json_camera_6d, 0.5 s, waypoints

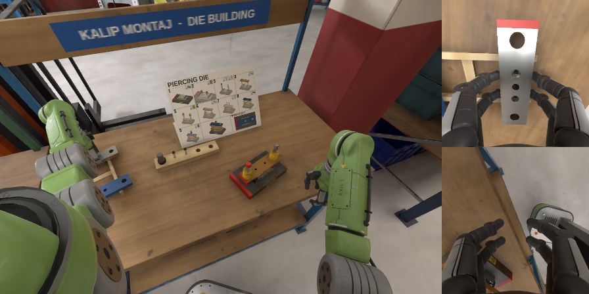R 332 164 692, 0 65 76, 2 76 -65, 38, tips 18 -26 146, 18 27 146, -18 27 147, -18 -27 147. L -546 51 849, 0 65 76, -57 -62 53, 49, tips 18 33 147, 18 -32 147, -18 -32 146, -18 33 147. Base. Camera 712, 0 -64 -76
{"right": {"position": [0.332, 0.164, 0.692], "rotation": [1.000, -0.016, 0.014, 0.022, 0.763, -0.646], "gripper": 0.038, "thumb": [0.018, -0.026, 0.146], "index": [0.018, 0.027, 0.146], "middle": [-0.018, 0.027, 0.147], "ring": [-0.018, -0.027, 0.147]}, "left": {"position": [-0.546, 0.051, 0.849], "rotation": [-0.820, 0.438, -0.369, -0.572, -0.625, 0.531], "gripper": 0.049, "thumb": [0.018, 0.033, 0.147], "index": [0.018, -0.032, 0.147], "middle": [-0.018, -0.032, 0.146], "ring": [-0.018, 0.033, 0.147]}, "base": [0.000, 0.000, 0.000]}

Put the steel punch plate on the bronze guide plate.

{"right": {"position": [0.331, 0.163, 0.693], "rotation": [1.000, -0.016, 0.015, 0.022, 0.763, -0.646], "gripper": 0.037, "thumb": [0.018, -0.027, 0.146], "index": [0.018, 0.027, 0.146], "middle": [-0.018, 0.027, 0.147], "ring": [-0.018, -0.027, 0.147]}, "left": {"position": [-0.544, 0.039, 0.835], "rotation": [-0.820, 0.438, -0.369, -0.572, -0.625, 0.531], "gripper": 0.031, "thumb": [0.018, 0.004, 0.137], "index": [0.018, 0.008, 0.130], "middle": [-0.018, 0.007, 0.130], "ring": [-0.018, -0.008, 0.130]}, "base": [0.000, 0.000, 0.000]}
